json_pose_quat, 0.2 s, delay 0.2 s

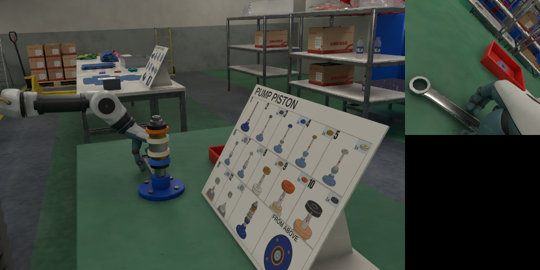R 593 -317 818, 2 -6 -100, 100 -9 2, 32, tips 15 23 125, 24 70 125, 6 70 126, -10 40 66, -22 39 59. Base. Camera 333 -1316 1209, 38 88 -29, 91 -40 -4
{"arm": {"position": [0.593, -0.317, 0.818], "rotation": [0.029, 0.737, 0.676, -0.014], "gripper": 0.032, "thumb": [0.015, 0.023, 0.125], "index": [0.024, 0.070, 0.125], "middle": [0.006, 0.070, 0.126], "ring": [-0.010, 0.040, 0.066], "little": [-0.022, 0.039, 0.059]}, "base": [0.000, 0.000, 0.000]}

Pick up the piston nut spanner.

{"arm": {"gripper": 0.019, "thumb": [0.015, 0.030, 0.124], "index": [0.024, 0.065, 0.126], "middle": [0.006, 0.063, 0.126], "little": [-0.021, 0.039, 0.059]}}
